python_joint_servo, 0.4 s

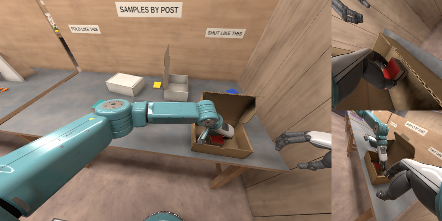R joints 7 48 36 120 95 -95 -24, 388 -361 924, 0 25 -97, 71 68 18, 52, tips 15 13 124, 21 80 125, 4 80 125. L joints 85 -5 -89 75 61 -48 -13, 504 -188 820, 34 0 -94, 2 100 0, 49, tips 15 -15 124, 21 -79 125, 4 -80 125. Torso joints 218. Base. Head 8 45. Camera 187 12 1273, 70 10 -71, 14 -99 0
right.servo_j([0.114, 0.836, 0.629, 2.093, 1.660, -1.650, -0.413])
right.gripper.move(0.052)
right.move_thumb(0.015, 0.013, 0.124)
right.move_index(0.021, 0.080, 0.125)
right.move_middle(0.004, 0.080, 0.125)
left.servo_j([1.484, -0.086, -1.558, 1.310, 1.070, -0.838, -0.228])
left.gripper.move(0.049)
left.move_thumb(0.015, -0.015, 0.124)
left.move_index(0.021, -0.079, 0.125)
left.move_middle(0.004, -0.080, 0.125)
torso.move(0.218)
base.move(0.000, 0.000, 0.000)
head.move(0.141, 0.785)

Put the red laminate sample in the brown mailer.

right.servo_j([0.115, 0.837, 0.630, 2.093, 1.661, -1.650, -0.412])
left.servo_j([1.484, -0.084, -1.571, 1.309, 1.068, -0.825, -0.222])
left.gripper.move(0.053)
left.move_thumb(0.015, -0.013, 0.124)
left.move_index(0.021, -0.082, 0.125)
left.move_middle(0.004, -0.082, 0.125)
